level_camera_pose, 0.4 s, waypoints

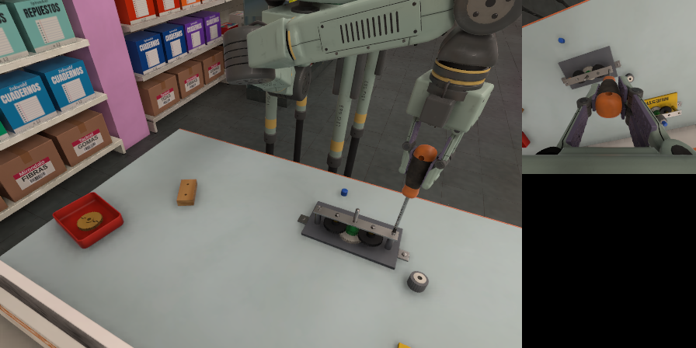R 259 307 396, 0 100 0, 72 0 -70, 30. Base. Camera 520, 0 63 78, 100 0 0
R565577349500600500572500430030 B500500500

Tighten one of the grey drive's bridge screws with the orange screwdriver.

R565577349501600500483500401000
